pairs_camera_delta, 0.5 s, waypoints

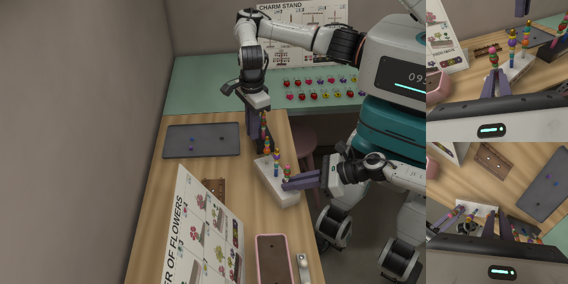R 122 -27 1067, 9 75 66, -40 -58 71, 13. L 223 128 1040, -80 25 55, 29 -65 70, 11. Base. Camera 864, -9 -75 -66

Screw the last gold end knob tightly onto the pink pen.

R: position x=+47 y=+30 z=-67 rotation rx=-3.4 ry=-25.1 rz=-22.7 grip=-2 | L: position x=+0 y=+0 z=+0 rotation rx=+0.0 ry=+0.1 rz=+0.0 grip=-2 | base forward=+0 left=+0 turn_left=+0.0
